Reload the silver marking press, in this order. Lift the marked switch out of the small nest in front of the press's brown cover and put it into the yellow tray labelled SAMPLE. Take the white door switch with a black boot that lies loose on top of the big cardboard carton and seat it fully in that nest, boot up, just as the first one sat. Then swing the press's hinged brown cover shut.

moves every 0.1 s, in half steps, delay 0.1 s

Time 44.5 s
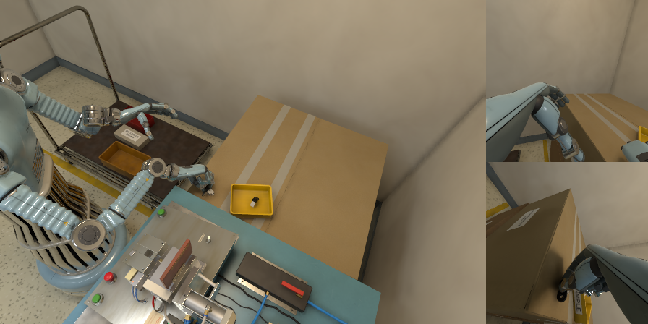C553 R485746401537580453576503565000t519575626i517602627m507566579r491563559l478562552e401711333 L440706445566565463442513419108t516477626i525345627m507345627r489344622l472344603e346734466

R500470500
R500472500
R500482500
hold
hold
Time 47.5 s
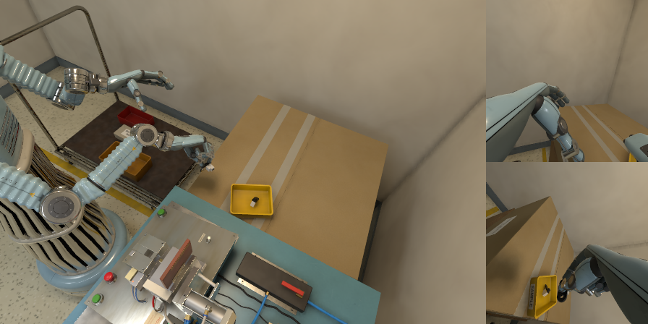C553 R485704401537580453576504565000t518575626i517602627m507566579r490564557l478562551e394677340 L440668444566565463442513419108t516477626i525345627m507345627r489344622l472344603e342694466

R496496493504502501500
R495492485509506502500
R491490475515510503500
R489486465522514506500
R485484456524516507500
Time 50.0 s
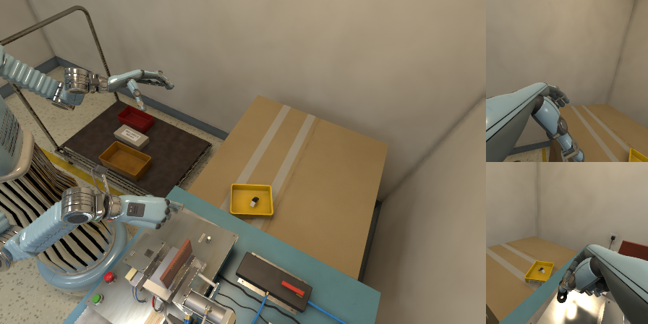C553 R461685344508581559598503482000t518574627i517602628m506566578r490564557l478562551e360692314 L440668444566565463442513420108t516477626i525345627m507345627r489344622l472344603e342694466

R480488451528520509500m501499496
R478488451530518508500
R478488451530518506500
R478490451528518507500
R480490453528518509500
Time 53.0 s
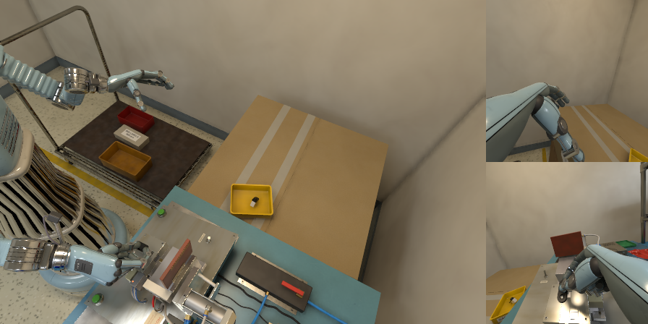C553 R449687314545561566586491450000t517575626i517602628m506567577r490564557l478562551e334702322 L440668444566565463442513419108t516477626i525345627m507345627r489344622l472344603e342694466

hold
R500502500
R502504500502502500500
R502508498
R502510498
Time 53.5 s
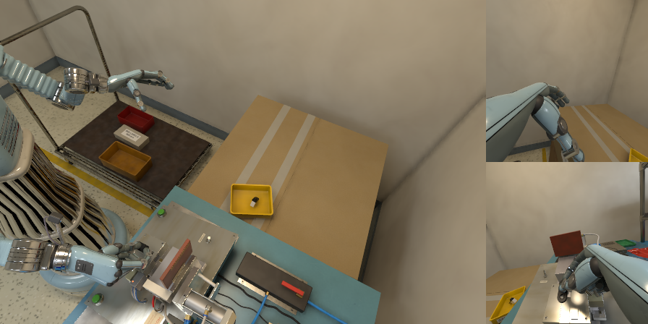C553 R449688314545560566585492449000t517575626i517602628m506567577r490564557l478562551e334703323 L440668445566565463442513419108t516477626i525345627m507345627r489344622l472344603e342694466

R502510500
R502510500500500498500
R502510500
R502510500
R502510500
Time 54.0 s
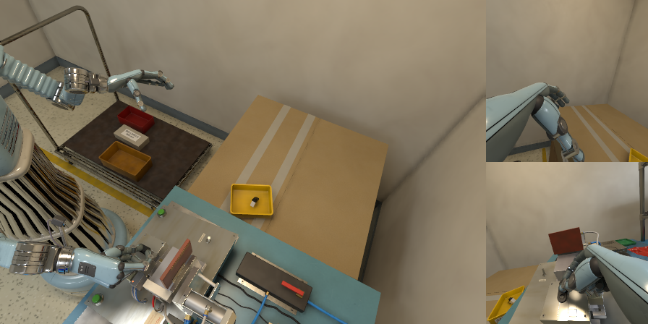C553 R450691313546560566585491449000t517575626i517602628m506567577r490564557l478562551e333703324 L440668444566565463442513419108t516477626i525345627m507345627r489344622l472344603e342694466

R502510500
R502510498
R502510498
R502506500
hold
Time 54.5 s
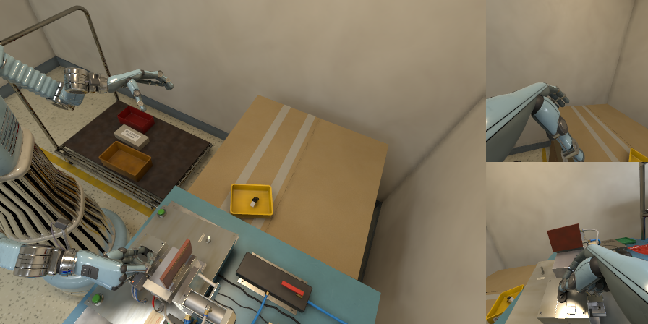C553 R451693313546560566585491449000t517575626i517602628m506567577r490564557l478562551e333703324 L440668444566565463442513419108t516477626i525345627m507345627r489344622l472344603e342694466

R500500500t499505498i501493498m501499496
Rt499506498i501492498
Rt499505498i501493498m501499497
Rt500502499i501497499m500500499
Rt500499500i500501500m500500501
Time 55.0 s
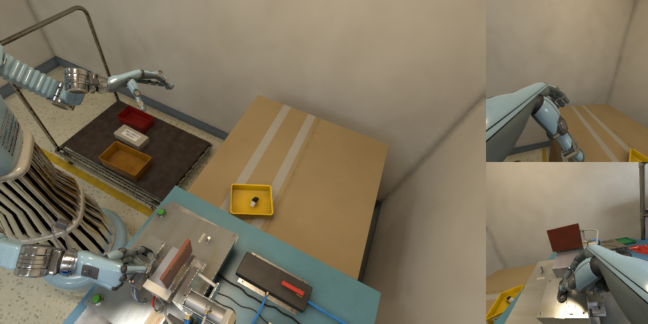C553 R451693313546560566585491449000t518574626i517602628m506567576r490564557l478562551e333703324 L440668444566565463442513419108t516477626i525345627m506345627r489344622l472344603e342694466

Rt500497500i500503500
Rt499496502i499505500
Rt499493500i499508500m500501502r500499503l500500502
Rt499496500i500506500m500501503r500499510l501498507
Rt499496500i500503500l501499505
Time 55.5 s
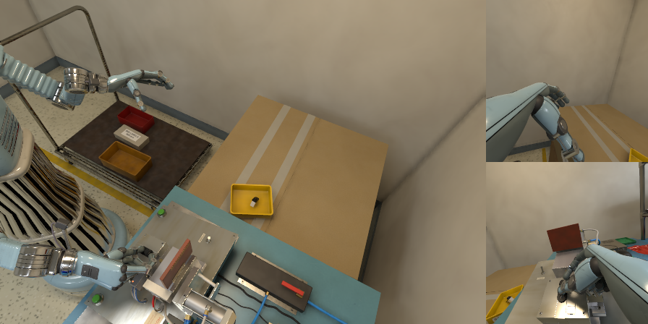C553 R451693313546560566585491449004t517568627i516610627m506567578r491563560l478562553e333703324 L440668444566565463442513419108t516477626i525345627m507345627r489344622l472344603e342694466

Rt499497501m501501503r500500514l502499507
Rt500502500r500501512l501500505
Rt500501499m500501502l501500506
Rt500504498r499502506
Rt499503498r499501504l501500503
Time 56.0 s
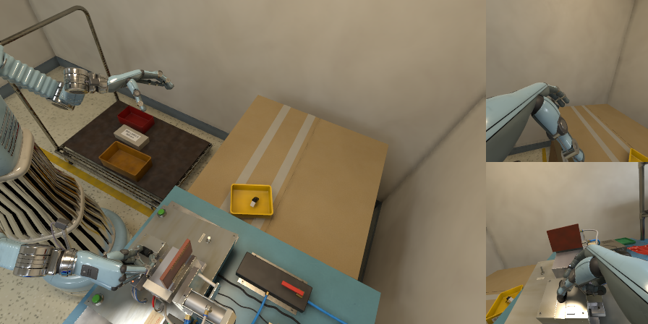C553 R451693313546560565585491449008t518566627i516610628m507570582r490564577l479561563e333703324 L439668444566565463442513419108t516477626i525345627m507345627r489344622l472344603e342694466

Rr499502501
hold
Rr500502499
Rr500501498
R500500502
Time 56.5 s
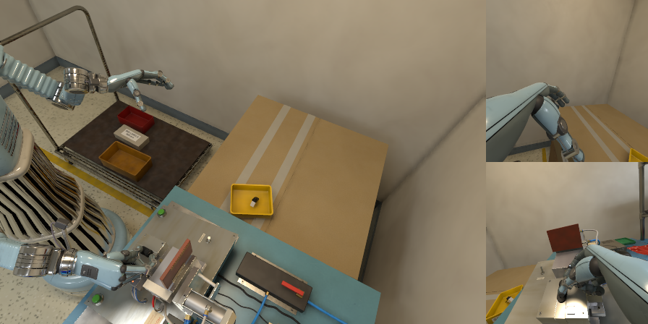C553 R451693313546560565585491449006t517567626i516610628m507570581r490565577l480561564e333703324 L439668444566565463442513419108t516477626i525345627m507345627r489344622l472344603e342694466

R498492502r500500498l501500499
R495480505r500499498
R487456509r500499497
R484436511498498500500
R495430503486496503500r500499497e530486467
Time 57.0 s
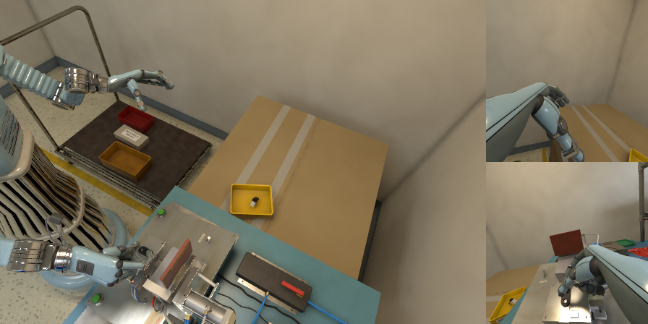C553 R448684315545560565586491449006t517567626i516610628m507570581r490564575l480561563e334702322 L440668445566565463442513419108t516477626i525345627m507345627r489344622l472344603e342694466

R513434493475494505500r500499497l500501500
R526444489471492506500l500501500
R530454486469492506500l501500500
R532460486467492507500l501499500
R532462486466492505500r500500499
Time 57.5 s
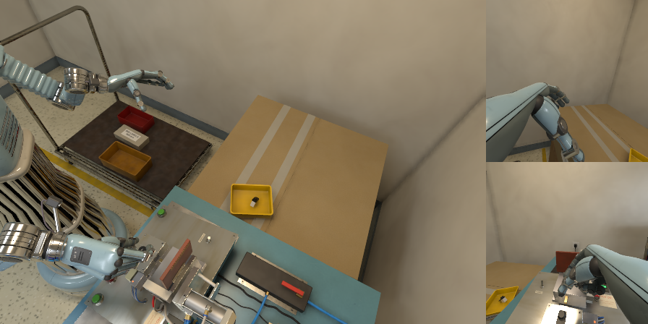C553 R454671311538579549589483459006t517567626i516610628m507570581r490563573l480561562e347693308 L440668444566565463442513419108t516477626i525345627m507345627r489344622l472344603e343694466

R533466483468492504500
R531470484469492506500
R532472486466492505500
R532476487466492505500
R532480486468494504500
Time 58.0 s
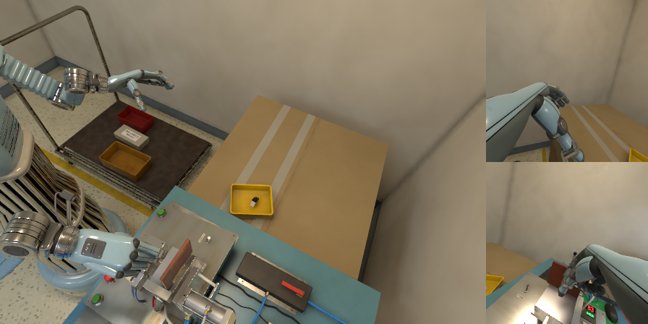C553 R464663305529593522594477474006t517567626i516610628m507570581r490563573l480560562e358680298 L440668444566565463442513419108t516477626i525345627m507345627r489344622l472344603e343694466

R532482486468494504500
R532484486469492506500
R532486486469492506500m499500500
R528488488470492504500
R524490489472494504500t500499500
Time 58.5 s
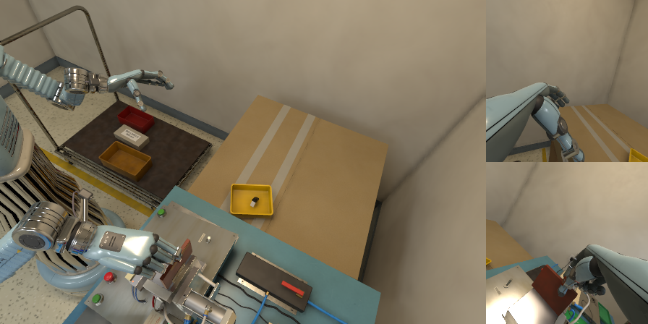C553 R472660300524597498596476487006t517568626i516610628m506570581r490563573l480560562e365669293 L440668444566565463442513419108t516477626i525345627m507345627r489344622l472344603e343694466

R519492492480496502500t500499500
R511496496488498500500t500499500
Rt500501500
R500498500m500499500
hold
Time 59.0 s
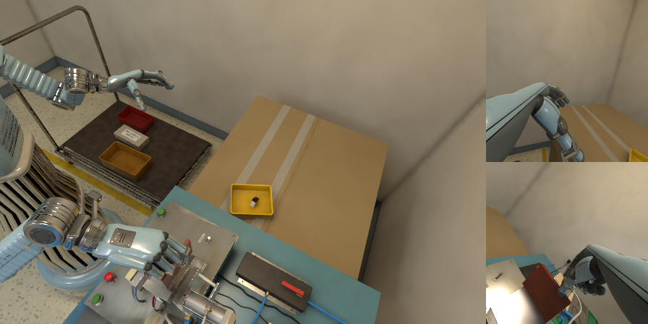C553 R475659298523597488597476491006t517567626i517610628m506570581r490563573l480560562e367666292 L440668444566565463442513419108t516477626i525345627m507345627r489344622l472344603e343694466

Rt499500500m501499500
hold
R498510500
R498522500
R496530501500498500500
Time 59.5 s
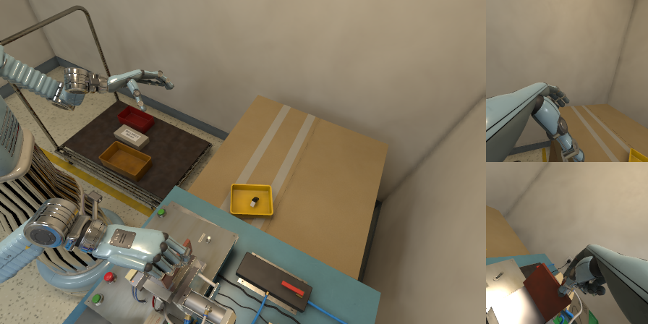C553 R475661298523597488597476491006t517567626i516610628m507569581r490563573l480560562e366667292 L440668444566565463442513419108t516477626i525345627m506345627r489344622l472344603e343694466

R495534503
R483526507
R473512516
R467510517497500496500
R467514517494500491500
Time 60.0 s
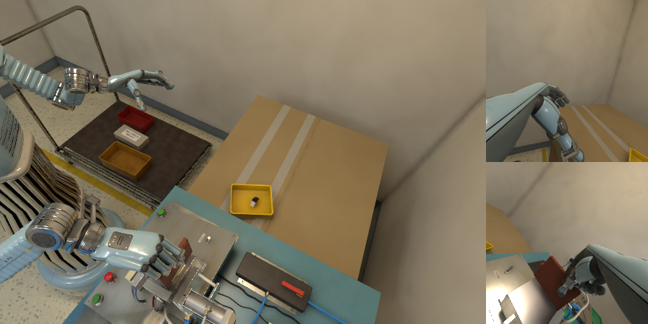C553 R469667301524596487596475492007t517567626i516610628m507569581r490563573l480560562e360672292 L440668444566565463442513419108t516477626i525345627m507345627r489344622l472344603e343694466

R473526516491500484500
R478534513487500478500t500501500
R478538513486500472500
R476536513484500469500
R476538511484500469500
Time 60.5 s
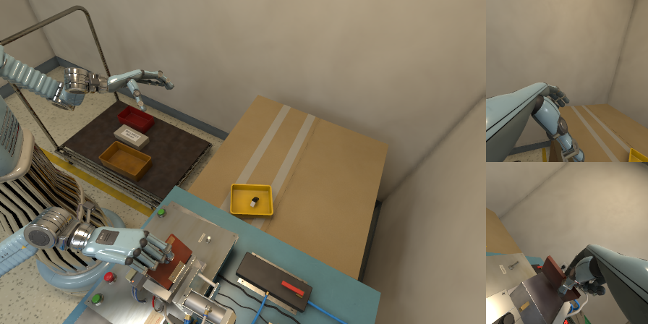C553 R463676304548584475587450497006t517567627i516610628m507569581r490563573l480560562e344687300 L440668444566565463442513419108t516477626i525345627m507345627r489344622l472344603e343694466

R480542510484500471500m499500500
R485542509486500472500
R489540506487500476500
R495536503490500482500
R496530503491500485500
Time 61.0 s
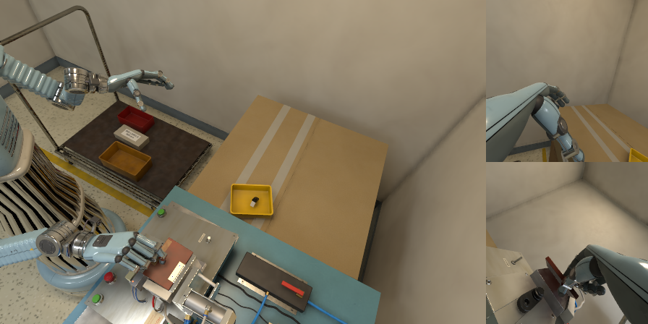C553 R461685305564569467574433503006t517567627i516611628m506569581r490563573l480560562e331700317 L440668445566565463442513419108t516477626i525345627m507345627r489344622l472344603e343694466

R498520502494500491500t499500500
R498514500497500495500m501500500
R500508500
R500506500
R498504500
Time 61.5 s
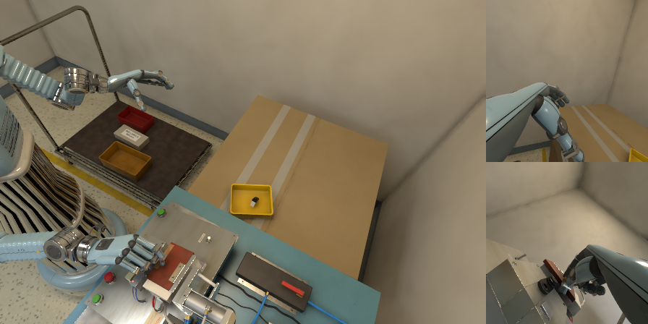C553 R461689306567565464571429506006t517567627i516610628m506569581r490563573l480560562e330702322 L440668444566565463442513419108t516477626i525345627m507345627r489344622l472344603e343694466

hold
hold
R498502500
hold
hold
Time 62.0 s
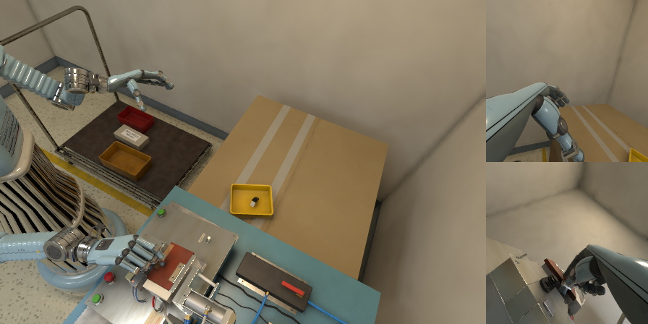C553 R460689306567565464571430506006t517567627i516611628m507569581r490563573l480560562e330702322 L440668444566565463442513419108t516477626i525345627m507345627r489344622l472344603e343694466

hold
R495492503t500493501i500507500
R489480506i500508500
R485460507505500507500i500506500
R485446507509500515500
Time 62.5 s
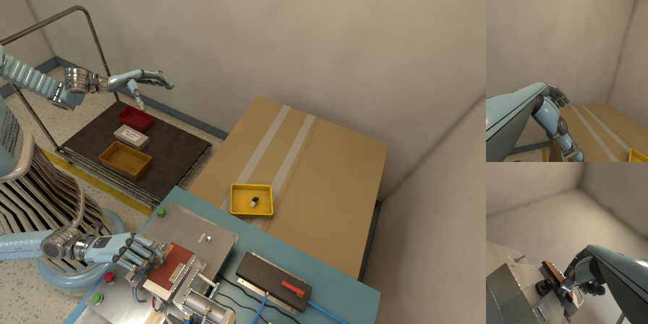C553 R458685307566567465572431504015t518562628i516618628m507569582r490563573l480560562e329701319 L440668445566565463442513419108t516477626i525345627m507345627r489344622l472344603e343694466

R489434506513500522500
R491430506516500527500
R491426506516500529500
R489428506514500530500t499500500
R491434506514500528500
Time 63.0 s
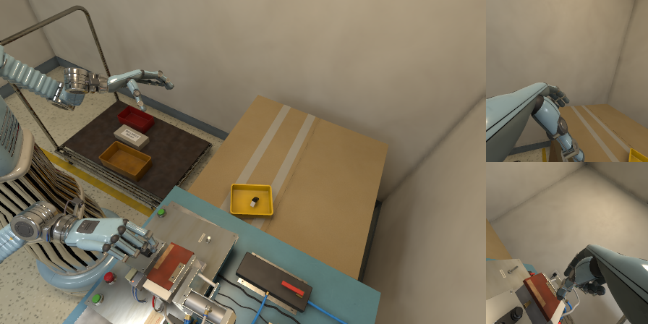C553 R454667309547585476587451496016t518561628i516618628m507569582r490563573l480560562e340688300 L440668444566565463442513419108t516477626i525345627m506345627r489344622l472344603e342694466

R493444504513500524500
R495460503507500517500
R496476501504500509500
R498488500503500504500
hold
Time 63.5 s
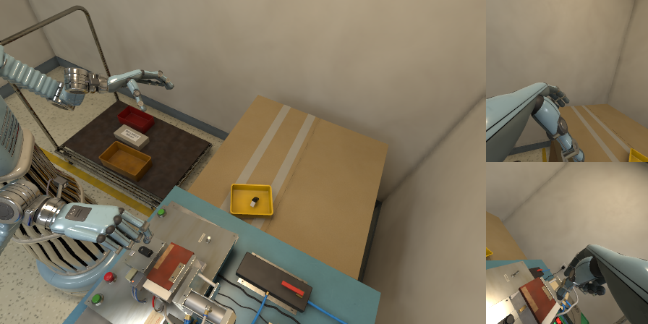C553 R453658310535592482593463493016t517561628i516618628m507569582r490563573l480560562e351678293 L440668444566565463442513419108t516477626i525345627m507345627r489344622l472344603e342694466

hold
hold
hold
hold
hold
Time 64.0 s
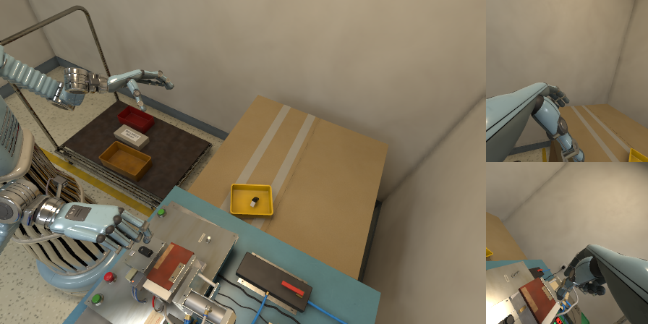C553 R453658310535592482593463493016t517561628i516618628m507569582r490563573l480560562e351678293 L440668444566565463442513419108t516477626i525345627m507345627r489344622l472344603e343694466

hold
hold
hold
hold
hold
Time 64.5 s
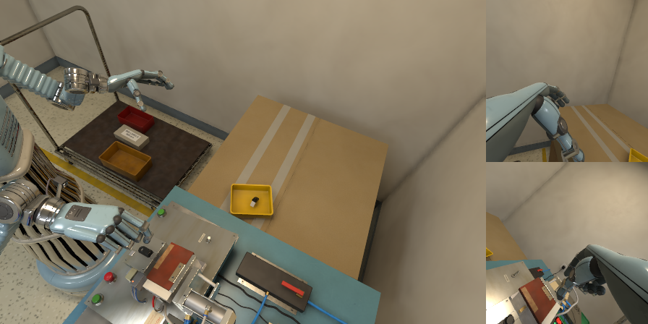C553 R453658310535592482593463493016t517561628i516618628m507569582r490563573l480560562e351678293 L440668444566565463442513419108t516477626i525345627m507345627r489344622l472344603e343694466

hold
hold
hold
hold
hold
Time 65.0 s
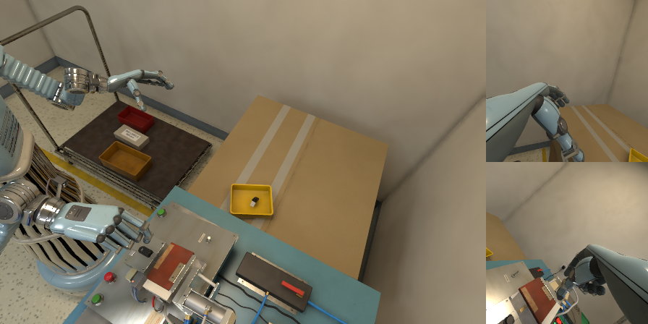C553 R453658310535592482593463493016t517561628i516618628m507569582r490563573l480560562e351678293 L440668444566565463442513419108t516477626i525345627m507345627r489344622l472344603e343694466

done
